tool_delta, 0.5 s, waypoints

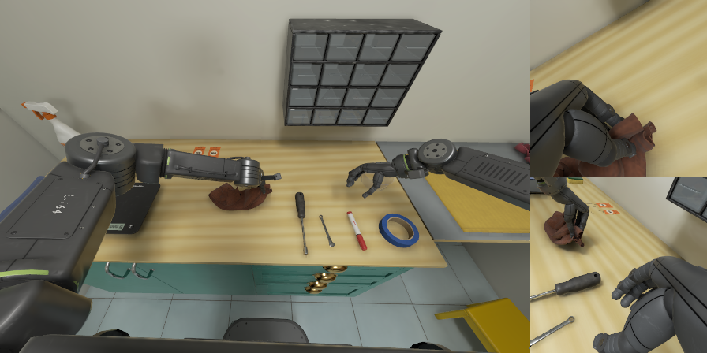R 283 459 351, -35 90 -27, -62 0 79, 40, tips 13 13 104, 18 66 106, 3 65 105, -11 66 102, -23 68 92. L -7 551 422, 23 97 -7, 10 -10 -99, 2, tips 13 -29 105, 18 -45 106, 1 -43 106, -11 -39 102, -24 -40 92. Base. Head 2 49. Camera 1500, 0 75 66, 100 0 0

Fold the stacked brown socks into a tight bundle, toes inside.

R499500500500500500500t500500500i500500500m500501500r500500500l500499500 L443506437474559514498t505461478i497521490m504511494r500501500l500500500 B500500500
